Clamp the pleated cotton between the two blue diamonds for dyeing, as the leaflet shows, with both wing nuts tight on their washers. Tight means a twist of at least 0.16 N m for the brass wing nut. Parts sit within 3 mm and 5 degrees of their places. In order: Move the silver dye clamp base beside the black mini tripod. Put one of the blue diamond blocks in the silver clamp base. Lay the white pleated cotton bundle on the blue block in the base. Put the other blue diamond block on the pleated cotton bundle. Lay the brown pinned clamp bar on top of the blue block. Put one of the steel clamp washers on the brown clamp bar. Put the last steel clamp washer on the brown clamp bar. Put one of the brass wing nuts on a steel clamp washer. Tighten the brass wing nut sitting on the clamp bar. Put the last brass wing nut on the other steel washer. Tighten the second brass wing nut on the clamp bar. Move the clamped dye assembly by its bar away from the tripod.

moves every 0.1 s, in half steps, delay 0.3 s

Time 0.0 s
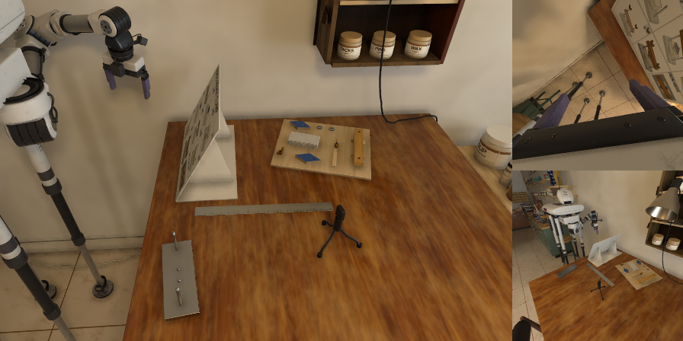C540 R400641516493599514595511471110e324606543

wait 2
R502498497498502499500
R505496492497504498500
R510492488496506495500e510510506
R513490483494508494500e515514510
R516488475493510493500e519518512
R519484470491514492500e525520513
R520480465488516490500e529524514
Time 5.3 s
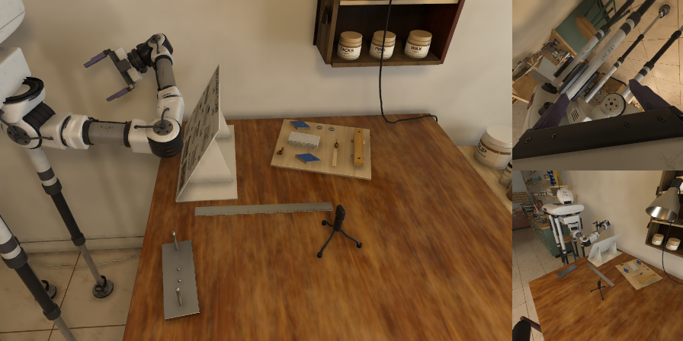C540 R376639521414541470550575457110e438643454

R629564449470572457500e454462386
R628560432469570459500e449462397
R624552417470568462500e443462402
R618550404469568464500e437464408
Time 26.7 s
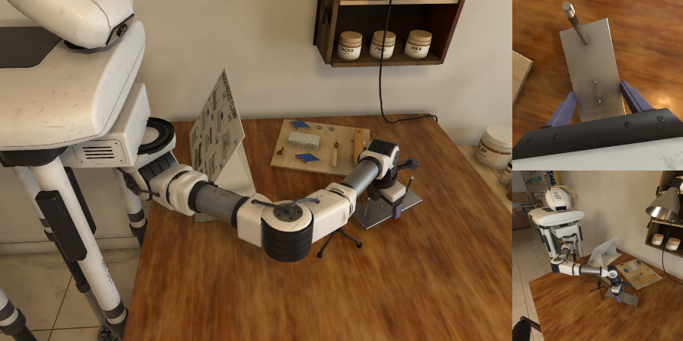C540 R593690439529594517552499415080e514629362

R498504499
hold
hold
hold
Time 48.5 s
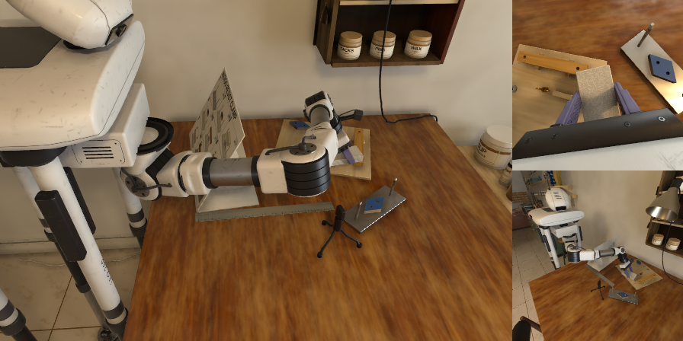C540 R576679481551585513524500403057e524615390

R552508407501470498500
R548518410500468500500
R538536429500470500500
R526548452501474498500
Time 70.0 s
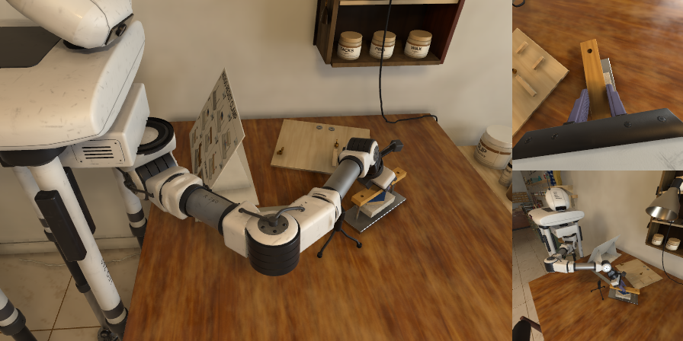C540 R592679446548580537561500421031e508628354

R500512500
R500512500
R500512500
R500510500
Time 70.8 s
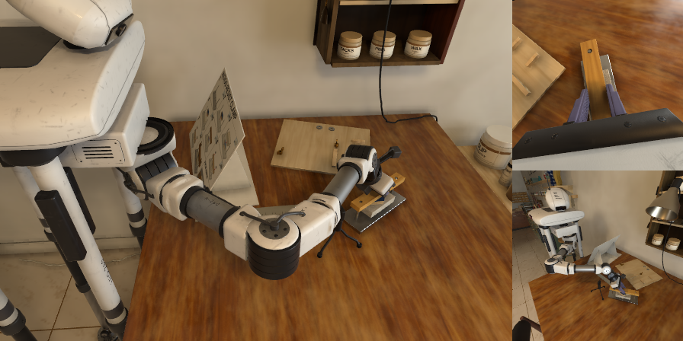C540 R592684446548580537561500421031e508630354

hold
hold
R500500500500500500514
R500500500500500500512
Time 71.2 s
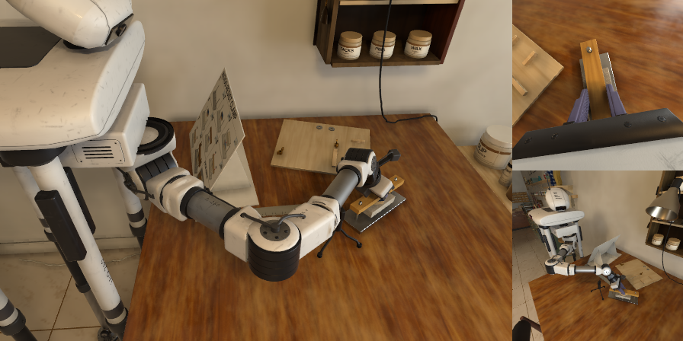C540 R592686446548580537561500421031e508631354

hold
hold
hold
R500492500
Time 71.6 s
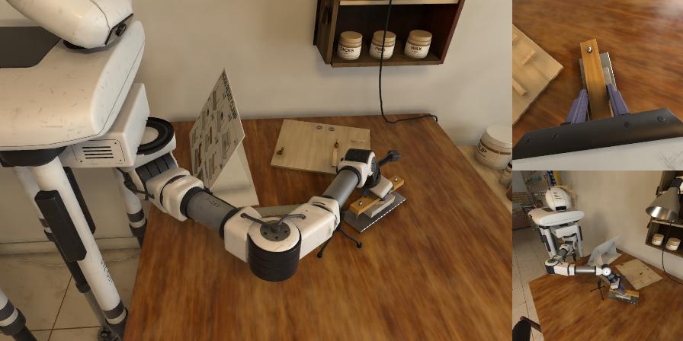C540 R592686446548580536561500421043e508632354

R500480500500500500505
R490464505
R473450516
R448458533500502500500
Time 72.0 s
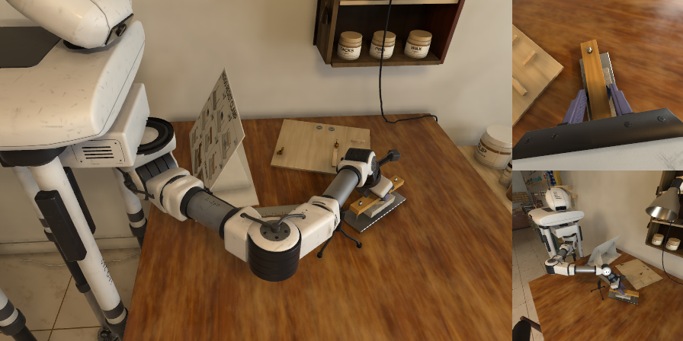C540 R592685446548580537561500421043e508631354

R423480551499502502500
R408498563
R403502564498500503500
R403502564
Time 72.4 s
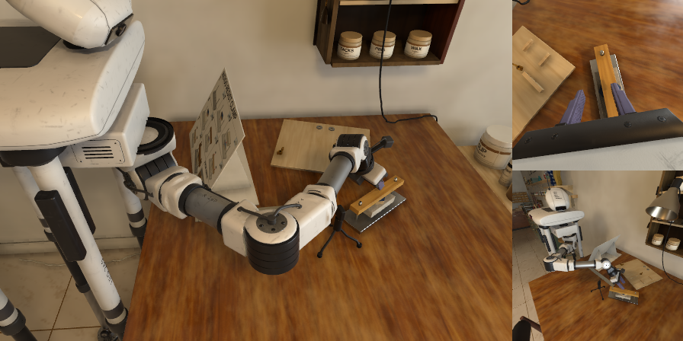C540 R584677451548580536560500420048e508626354

R403504564499502502500
R403504564499502502500
R403504564498502503500
R405504568
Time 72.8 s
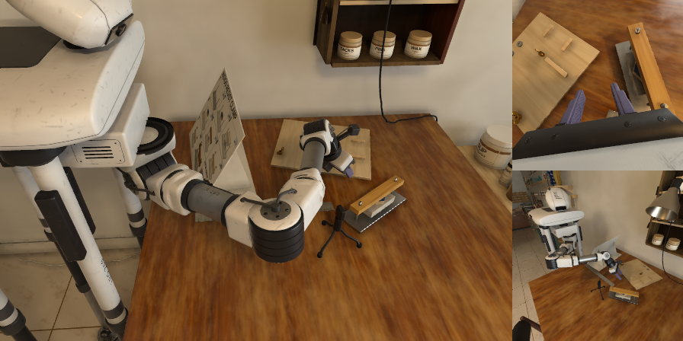C540 R565678464547581535560500420048e510622357

R411506574498502503500
R424508582
R438512593498502503500
R459514602
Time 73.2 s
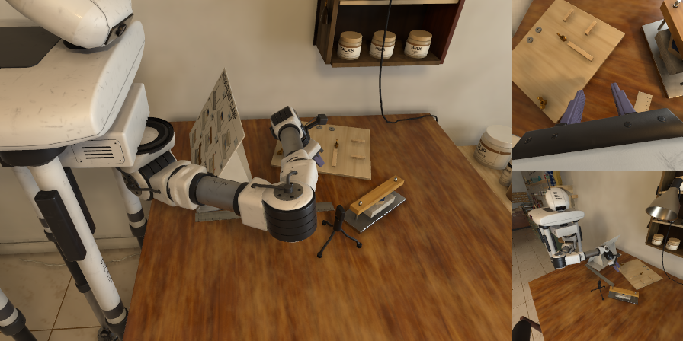C540 R546678478547582534558500419048e516620367

R480516610498502503500
R506518610
R526520609499502502500e516512610
R545520604499502502500
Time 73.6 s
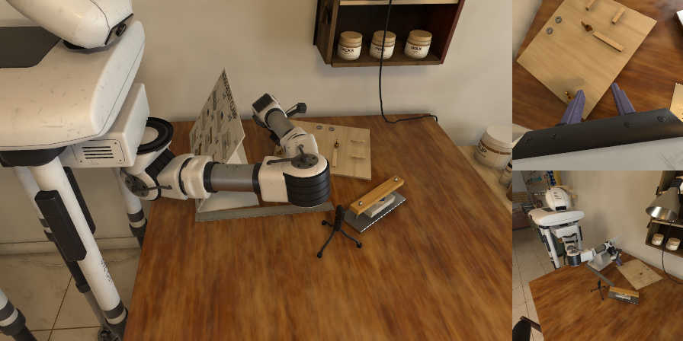C540 R535681498546583532557500418048e525620388

R557520600
R565520596499500502500
R566520594499500502500
R568520595
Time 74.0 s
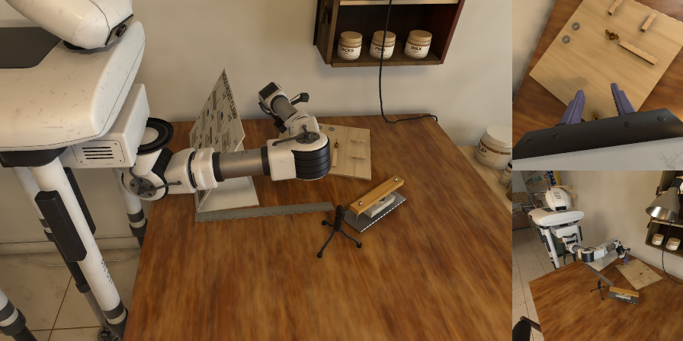C540 R541685520545584530556500417048e529623412

R568520595500502500500
R566520590500502500500
R559518582
R549514564500500500500
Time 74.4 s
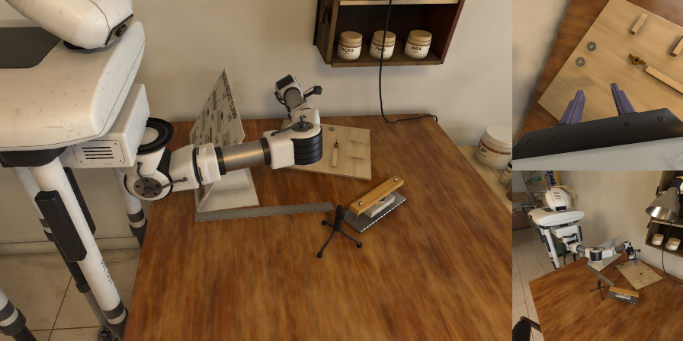C540 R554689539544585529555500417048e528629430

R534508543
R521504523
R511500509
hold
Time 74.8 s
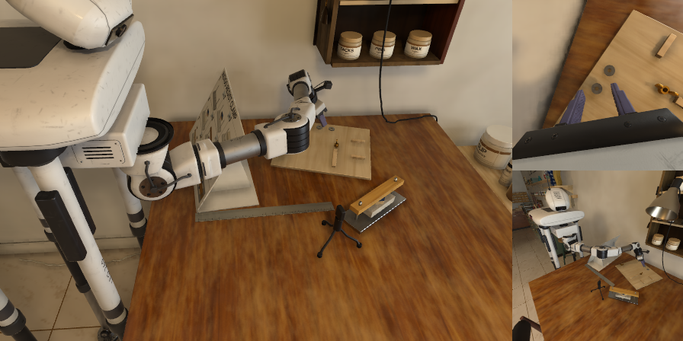C540 R564692554543586528554500416048e523634449

hold
hold
hold
hold
hold
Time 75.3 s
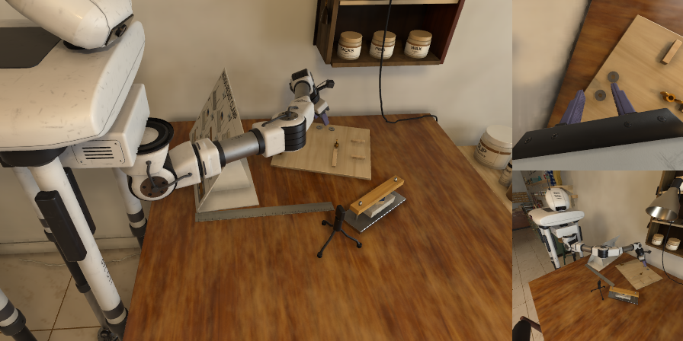C540 R566692556544586528555500416048e521635452

hold
R500506500500500500487
R500514500
R500524500501500503500
R501528498
R501524498
R500516500
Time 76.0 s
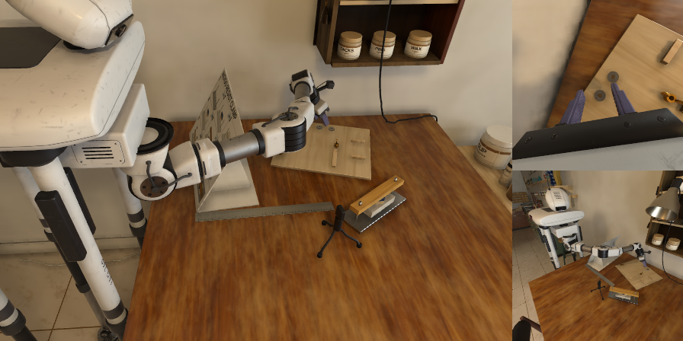C540 R566693556544585528555500416048e521636452

R500510500
hold
hold
R500500500500500500485
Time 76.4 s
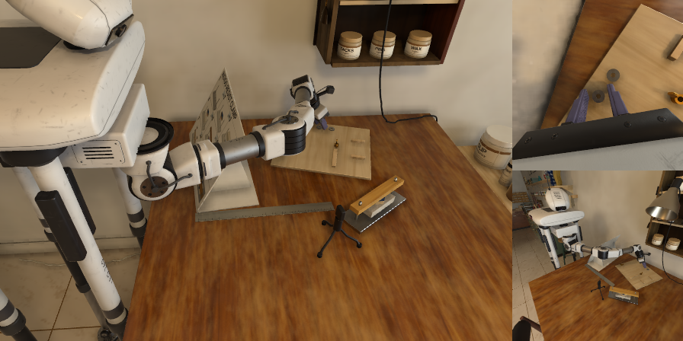C540 R567698556543586528555501416035e521638452

hold
hold
hold
hold
hold
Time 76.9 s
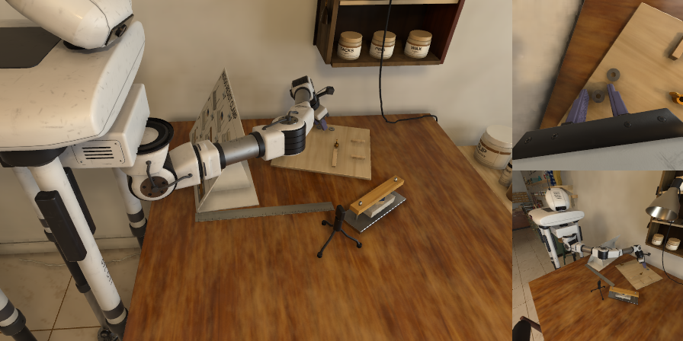C540 R567699556543586528555500416032e521638452

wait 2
R500488500
R498474499
R488454485500504500500
R475444468500508500500
R455450443500514500500
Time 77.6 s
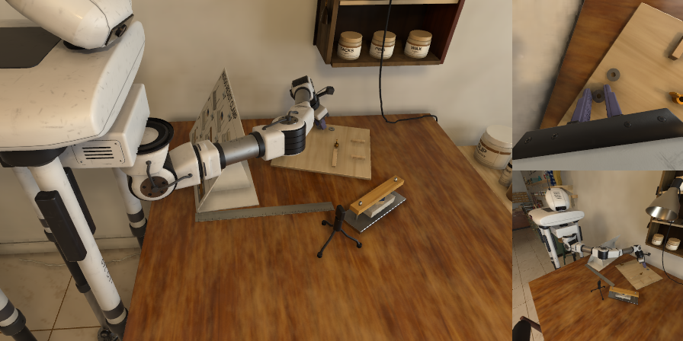C540 R566697556543586529555501416023e521637452

R439466424497520501500
R431476411497524501500
R429476410499526502500
R429474410499526502500
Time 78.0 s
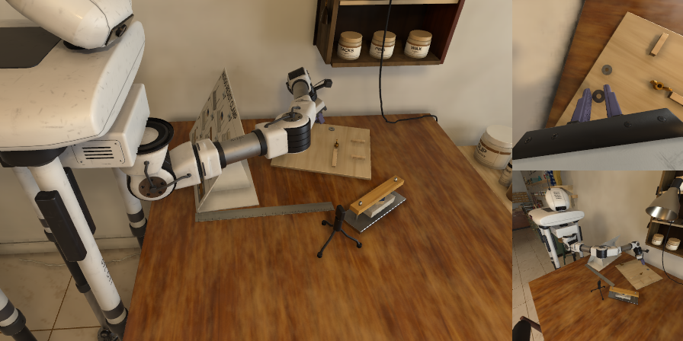C540 R562688550544586527550501413023e524632446

R429476410499524502500
R429476410497524501500
R430476408497526501500
R430476408497526501500
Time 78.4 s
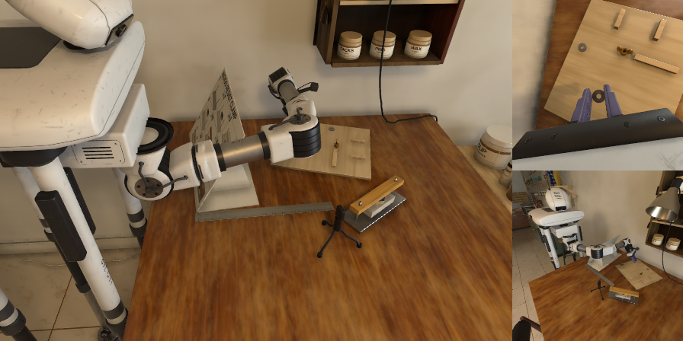C540 R547683533548586519535501406023e527625432

R432478405499526502500
R443476400499528502500
R456476394497530501500
R476478388497532501500
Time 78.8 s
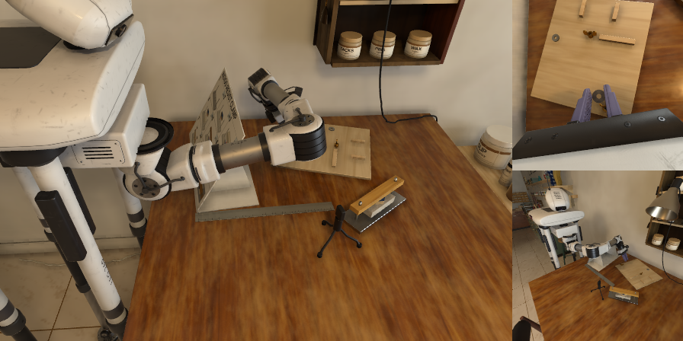C540 R531678512551586509516501401023e528618420

R496482386499532502500
R523486389499532502500
R546490394498532499500
R564494403498530499500
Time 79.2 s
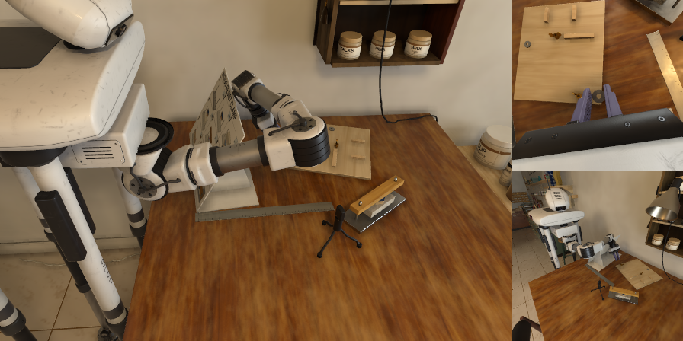C540 R523674493551586500498500400023e527614411

R576496413499526502500
R584496423499522502500
R588498428500522500500
R590500429500522500500
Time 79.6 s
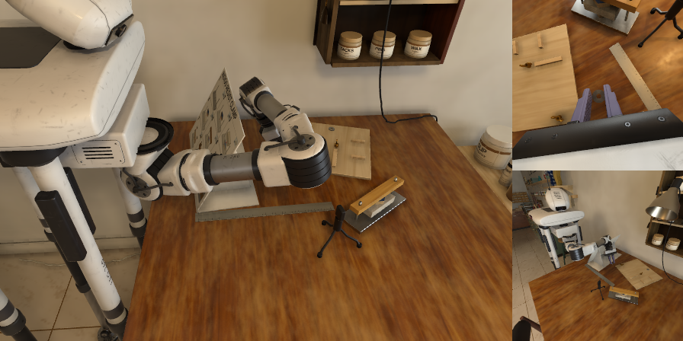C540 R531671472550586488477500403023e524613392

R591500428500522500500
R590502429498522499500
R590502429498522499500
R588504428500524500500
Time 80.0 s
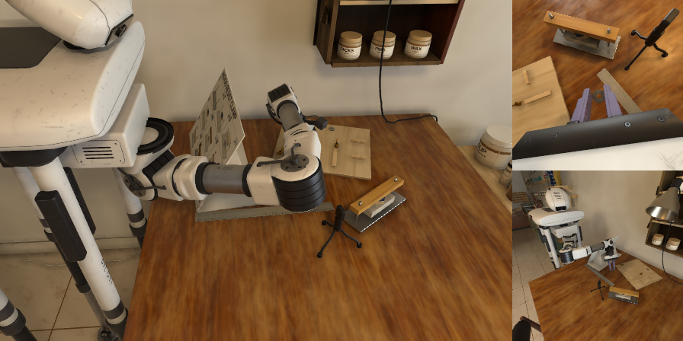C540 R551671454546586480460500408023e519614375

R583510429500526500500
R565520442499528497500
R543528459499526497500
R520530480500518500500
